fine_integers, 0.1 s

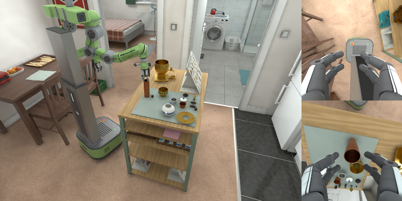R 270 -567 1067, 5 -9 -99, 83 56 0, 62, tips 19 -39 147, 18 39 146, -18 39 146, -18 -39 146. L 236 134 940, 0 0 -100, 0 -100 0, 40, tips 18 28 146, 18 -28 146, -18 -28 146, -18 28 146. Base. Camera -721 -1493 1794, 61 54 -58, 66 -76 -2
26962,-56689,106685,14347,26924,-810,6177,1857,-3887,14684,1842,3890,14610,-1842,3886,14633,-1842,-3877,14634,23643,13411,93951,31407,4,-7,4004,1842,2825,14640,1842,-2779,14627,-1842,-2779,14627,-1842,2779,14628,0,0,0

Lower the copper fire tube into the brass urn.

26980,-56621,105123,14344,26917,-811,6045,1858,-3736,14636,1842,3757,14611,-1842,3752,14634,-1842,-3744,14635,23649,13435,93946,31403,5,-25,3990,1842,2802,14635,1842,-2750,14631,-1842,-2750,14631,-1842,2750,14632,2,1,-1
